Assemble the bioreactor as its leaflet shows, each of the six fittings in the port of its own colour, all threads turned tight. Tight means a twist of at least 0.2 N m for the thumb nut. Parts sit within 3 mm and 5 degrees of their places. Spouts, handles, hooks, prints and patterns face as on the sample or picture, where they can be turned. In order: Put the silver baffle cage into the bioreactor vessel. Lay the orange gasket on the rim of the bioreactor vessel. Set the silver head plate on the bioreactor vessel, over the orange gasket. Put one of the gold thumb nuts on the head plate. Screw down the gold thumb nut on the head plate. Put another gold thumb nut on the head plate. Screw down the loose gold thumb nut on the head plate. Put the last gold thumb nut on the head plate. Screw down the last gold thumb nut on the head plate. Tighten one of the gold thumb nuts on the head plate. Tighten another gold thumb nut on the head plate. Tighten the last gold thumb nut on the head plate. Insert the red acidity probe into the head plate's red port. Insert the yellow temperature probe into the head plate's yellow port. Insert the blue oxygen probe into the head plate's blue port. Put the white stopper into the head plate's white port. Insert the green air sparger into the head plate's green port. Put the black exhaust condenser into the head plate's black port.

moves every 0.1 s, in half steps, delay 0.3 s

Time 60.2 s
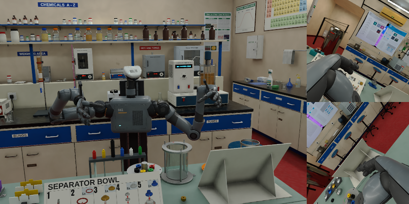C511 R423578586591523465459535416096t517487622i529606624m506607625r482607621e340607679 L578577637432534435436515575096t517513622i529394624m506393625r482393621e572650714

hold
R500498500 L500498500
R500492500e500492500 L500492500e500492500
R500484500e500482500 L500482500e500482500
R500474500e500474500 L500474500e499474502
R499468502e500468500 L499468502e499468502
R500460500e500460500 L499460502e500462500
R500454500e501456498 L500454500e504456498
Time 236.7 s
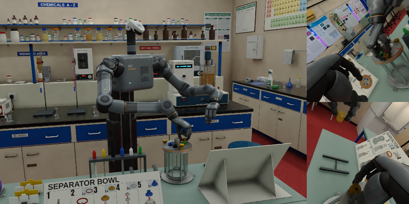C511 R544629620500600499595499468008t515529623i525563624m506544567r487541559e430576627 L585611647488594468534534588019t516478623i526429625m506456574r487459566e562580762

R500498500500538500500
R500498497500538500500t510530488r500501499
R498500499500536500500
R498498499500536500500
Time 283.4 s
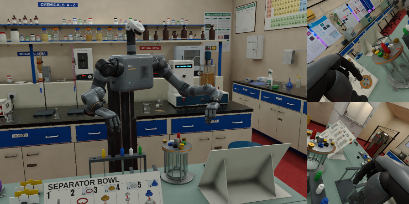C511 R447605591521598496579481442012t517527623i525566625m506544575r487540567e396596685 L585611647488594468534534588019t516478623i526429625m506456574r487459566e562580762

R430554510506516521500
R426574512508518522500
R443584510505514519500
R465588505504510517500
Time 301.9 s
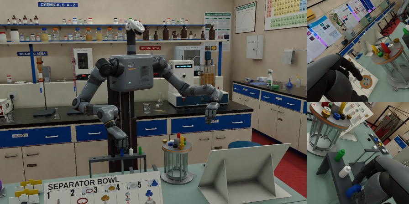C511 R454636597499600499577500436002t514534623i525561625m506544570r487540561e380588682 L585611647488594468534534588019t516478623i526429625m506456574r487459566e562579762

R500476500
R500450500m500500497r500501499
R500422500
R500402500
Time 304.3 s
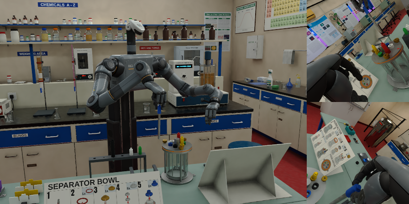C511 R511572591500600499572500431003t516533623i525561625m506545563r486543557e423576627 L585611647488594468534534588019t516478623i526429625m506456574r487459566e562579762

R516548528
R504542511500500500500
R499526502
R500508500
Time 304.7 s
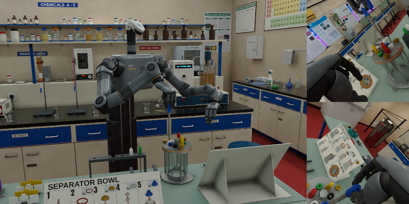C511 R522578604500600500571499430003t516533623i525561625m506545563r486543557e428579630 L585611647488594468534534588019t516478623i526429625m506456574r487459566e562579762

hold
hold
hold
R500502497
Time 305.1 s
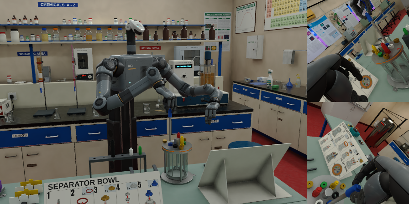C511 R522583605500600499571499430003t516533623i525561625m506545563r486543557e427580631 L584611647488594468534534588019t516478623i526429625m506456574r487459566e562579762

R501506493
R502508491
R504508493
R503508497
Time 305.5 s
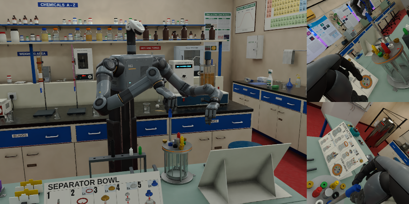C511 R522583604500600499571500430003t516533623i525561625m506545563r486543557e427581631 L585611647488594468534534588019t516478623i526429625m506456574r487459566e562579762

R500508500
R499510502
R499510502
R500512500
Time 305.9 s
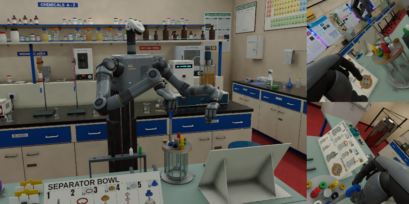C511 R523585603500600500571500430003t516533623i525561625m506545563r486543557e426581632 L585611647488594468534534588019t516478623i526429625m506456574r487459566e562579762

R500510500
R500508500
hold
hold
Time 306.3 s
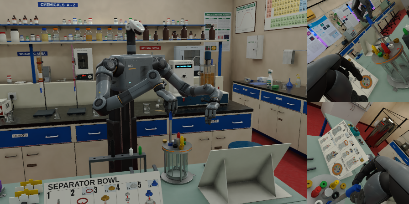C511 R522587603500600499571499430003t516533623i525561625m506545563r486543557e426581632 L584611647488594468534534588019t516478623i526429625m506456574r487459566e562579762

R497522503498502499500
R495542506497502497500t507521493i498478491
R495560506
R497572500
R498580499500500500500
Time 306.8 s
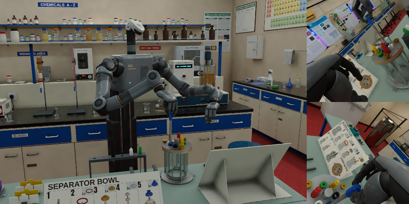C511 R522589604501600498571498429003t516533623i525561625m506545563r486543557e424583634 L584611647488594468534534588019t516478623i526429625m506456574r487459566e562579762

R498582499
R500580500
R500580500
R500572500
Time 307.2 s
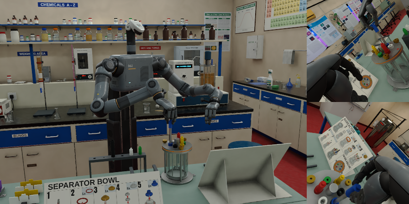C511 R522600604502600497571496429003t517533624i525561625m506545563r486543557e420585637 L584611647488594468534534588019t516478623i526429625m506456574r487459566e562579762

R498558499
R498538499
hold
hold
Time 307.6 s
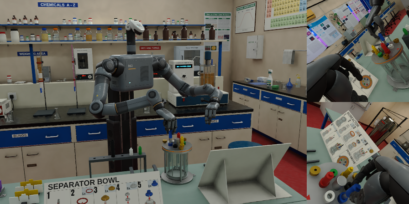C511 R522615604502600497571496430003t517533624i525561625m506545563r486543557e417588642 L584611647488594468534534588019t516478623i526429625m506456574r487459566e562579762

hold
R499516502t505523491i498476489
R499524502t506524491i498475488
R500528500t506525491
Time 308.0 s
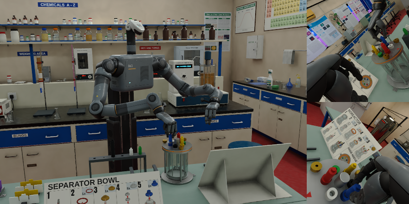C511 R522618604502600497571496430003t517533624i525561625m506545563r486543557e417589642 L584611647488594468534534588019t516478623i526429625m506456574r487459566e562579762

R498528499
hold
R497520500
hold
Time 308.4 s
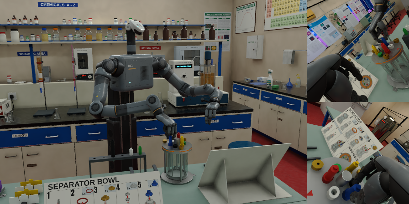C511 R522621604503600497571496430003t517533623i525560625m506545563r486543557e417589643 L584611647488594468534534588019t516478623i526429625m506456574r487459566e562579762

hold
R497506500
R499496502500500500500
R500496500e497496495
hold
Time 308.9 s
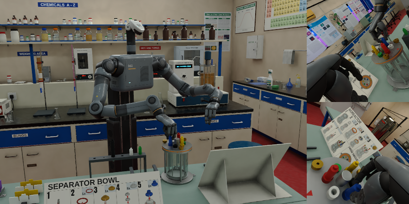C511 R522621604502600497571496430003t517533623i525561625m506545563r486543557e417589643 L584611647488594468534534588019t516478623i526429625m506456574r487459566e562579762

hold
R500496500
Rt504519494i498481492
R500498500t501507498i499493498
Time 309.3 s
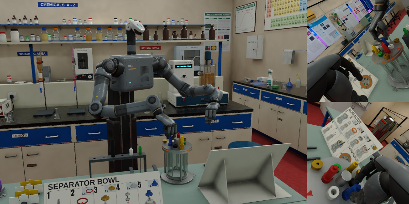C511 R522620604503600497571496430003t517533624i525561625m506545563r486543557e416589642 L585611647488594468534534588019t516478623i526429625m506456574r487459566e562579762

Rt500499500i500501500
Ri500501500
R500500500t500499500i500502500
Rt500498500i500502500
Rt501496500i501504500
Ri500503500
Ri500501500m500499503r500499503
Rm500500506r500499505
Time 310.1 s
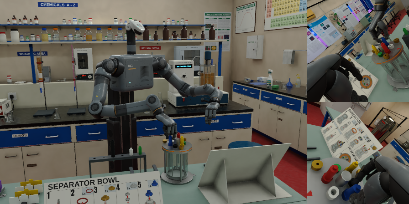C511 R522620604503600497571496430008t516529624i525564625m506545563r486543557e416589642 L585611647488594468534534588019t516478623i526429625m506456574r487459566e562579762

Rm500500506r500499505
R499498502m500500506r500499505
R499480502m500500505r500499505
R497462500m500500504r500499504
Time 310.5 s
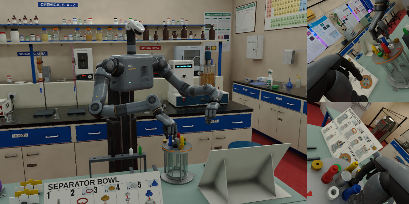C511 R522620604503600497571496430012t517527624i525566625m506544569r487542561e416589642 L585611647488594468534534588019t516478623i526429625m506456574r487459566e562579762

R488458498501496498500m500500503
R474464497505490497500t499498500i500502500
R451476493511482493500t499496500i500504500
R427490492512476492500t500497500
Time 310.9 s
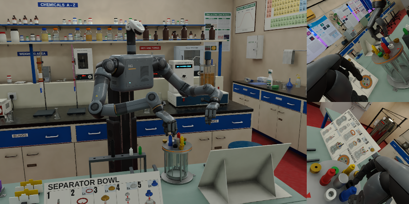C511 R521614604503600497572495430012t517527624i525566625m506544574r487540566e415588641 L585611647488594468534534588019t516478623i526429625m506456574r487459566e562579762

R410504490512474492500
R402514490512474492500
R401522491508480496500
R404528494503486500500
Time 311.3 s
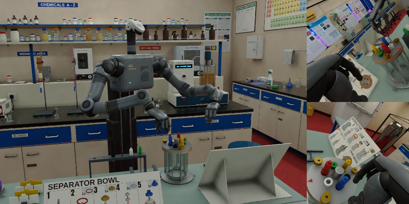C511 R507611602508599505582496442017t517523624i526569625m506544575r487540566e399583642 L585611647488594468534534588019t516478623i526429625m506456574r487459566e562579762

R409534495499494504500
R410540493494502508500
R413548496490510510500
R420554496488514511500
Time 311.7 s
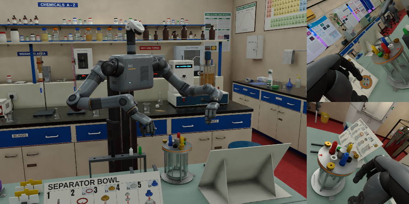C511 R486617601509599509588497452017t517523624i526570625m506544575r487540566e380576648 L584611647488594468534534588019t516478623i526429625m506456574r487459566e562579762

R443556497488512511500
R466556498491510508500
R486552499496506505500
R496540499
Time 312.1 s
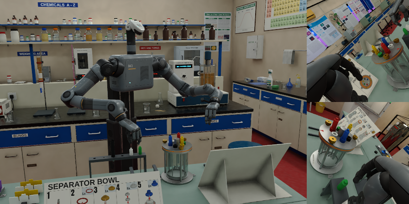C511 R469628600502600501584499445017t517523624i526570625m506544575r487540566e372574659 L584611647488594468534534588019t516478623i526429625m506456574r487459566e562579762

R500522500
hold
hold
hold
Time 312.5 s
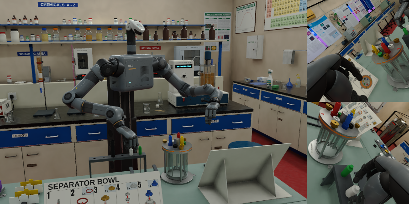C511 R467637600500600499582500443017t517523624i526570625m506544575r487540566e373576662 L585611647488594468534534588019t516478623i526429625m506456574r487459566e562579762

Rt500507500i500494500
hold
Rt500507500i500494500
R500500500t500506500i500494500
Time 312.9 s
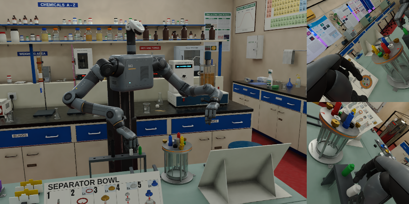C511 R467637600500600499582500443015t517525624i525568625m506544575r487540566e373577662 L585611647488594468534534588019t516478623i526429625m506456574r487459566e562579762

Rt500505500i500494500
Rt500504499i500496499
Rt501511496i499489495m500500498r500500498
Rt502519493i498482492m500500497r500500497
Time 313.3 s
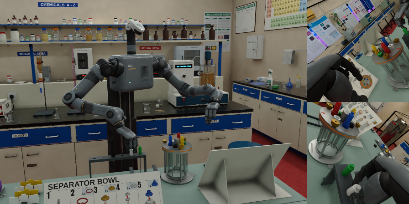C511 R467637600500600499582500443005t517531624i525562626m506544575r487540566e373577662 L584611647488594468534534588019t516478623i526429625m506456574r487459566e562579762

Rt503521492i498480491m500500497
Rm500500497r500500497
Rt506520493m500500497r500500497
Ri498480492m500500497
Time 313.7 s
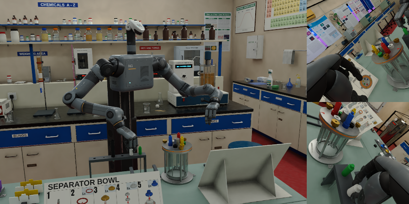C511 R467637600500600499582500443002t514534623i525561624m506544572r487540564e373577662 L585611647488594468534534588019t516478623i526429625m506456574r487459566e562579762

Rm500500497r500500497
R500488500
R500466500m500500497r500501497
R507442501500496500500
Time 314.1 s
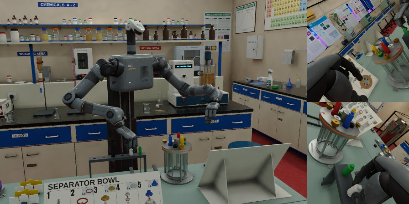C511 R467637600500600499582500443002t514534623i525560625m506544568r487540560e373577662 L585611647488594468534534588019t516478623i526429625m506456574r487459566e562579762

R517420504500488500500t507519493m500500497r500501498
R535414508500478500500
R554424510500470500500
R564440514500464500500
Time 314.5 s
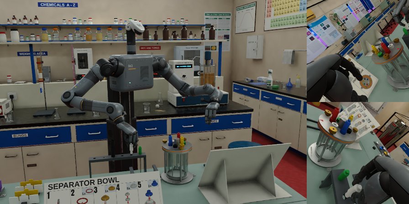C511 R469625600500600499584499446002t514534623i525560625m506544565r487542557e371572658 L584611647488594468534534588019t516478623i526429625m506456574r487459566e562579762

R567454513500462500500
R564466514500464500500
R563474515500464500500
R561478514502462501500
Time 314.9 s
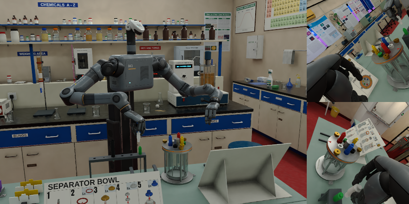C511 R482611603500600498595499469002t515534623i525561625m506544564r487542557e376568644 L585611647488594468534534588019t516478623i526429625m506456574r487459566e562579762

R559482513501462498500
R559488513501464498500
R559490513500464500500
R562492512500464500500
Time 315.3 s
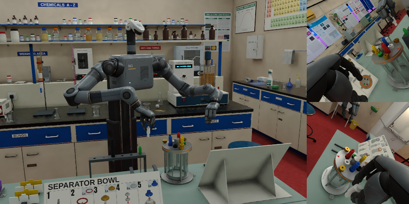C511 R495607606500600499600500496002t515534623i525561625m506544564r487542557e387566633 L584611647488594468534534588019t516478623i526429625m506456574r487459566e562579762

R564496514501464498500t507520493m500501499r500501500
R567500516500464500500
R570504516500464500500
R571514514500466500500
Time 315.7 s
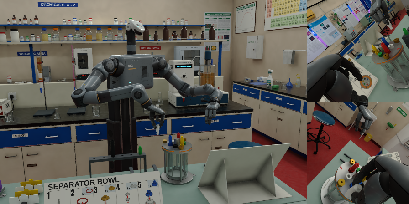C511 R509605608500600499597500523002t515533623i525561625m506544564r487542557e401567625 L584611647488594468534534588019t516478623i526429625m506456574r487459566e562579762

R564526514500472500500
R545534511498480499500
R522538505500490497500
R504530501
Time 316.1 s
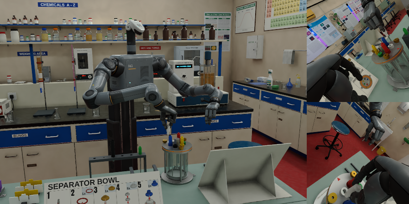C511 R524609611500600499589501546003t516533623i525561625m506545563r486543557e419568621 L585611647488594468534534588019t516478623i526429625m506456574r487459566e562579762

hold
hold
hold
hold
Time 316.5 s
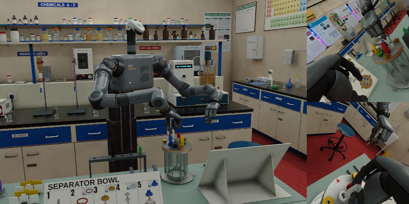C511 R526615612501600499586500551003t516533623i525561625m506545563r486543557e422570622 L584611647488594468534534588019t516478623i526429625m506456574r487459566e562579762

R502502501
R502506501
R500510503
R500512503
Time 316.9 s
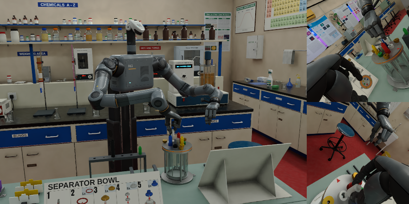C511 R527615612501600499586500550003t516533623i525561625m506545563r486543557e422570622 L585611647488594468534534588019t516478623i526429625m506456574r487459566e562579762

R499512502
R500512500
R500512500
R500512500
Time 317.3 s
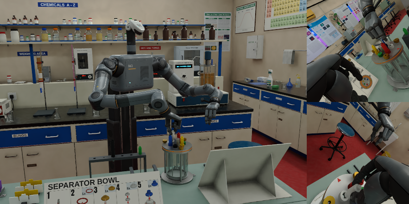C511 R527617612501600499586500550003t516533623i525561625m506545563r486543557e422571623 L585611647488594468534534588019t516478623i526429625m506456574r487459566e562579762

R499512502
R500500500
Rt507520493i498479491
hold
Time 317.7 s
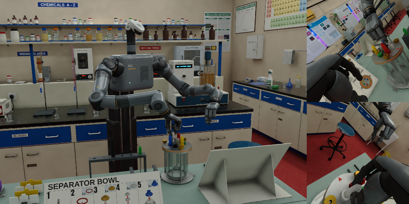C511 R527618612501600499586500550003t516533623i525561625m506545563r486543557e422571623 L584611647488594468534534588019t516478623i526429625m506456574r487459566e562579762

hold
hold
hold
R500500500
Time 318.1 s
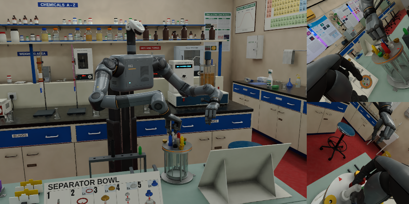C511 R527618612501600499586500550003t517533623i525561625m506545563r486543557e422571623 L585611647488594468534534588019t516478623i526429625m506456574r487459566e562579762

R500508500t506523491i498476489
R499516502
R497524500t506524491
R497530500
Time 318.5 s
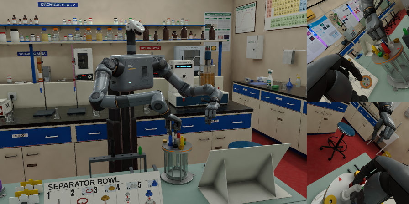C511 R527618612501600499586500550003t517533623i525561625m506545563r486543557e422571623 L584611647488594468534534588019t516478623i526429625m506456574r487459566e562579762

R498532499
R498530499
hold
R498520499t503523491
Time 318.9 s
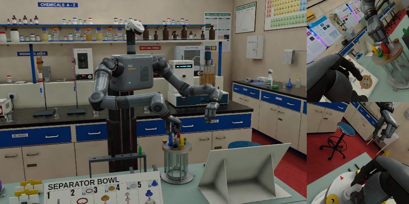C511 R526621612501600499586500550003t517533623i525561625m506545563r486543557e422572624 L584611647488594468534534588019t516478623i526429625m506456574r487459566e562579762

hold
hold
R500506500
R498496499500500500500
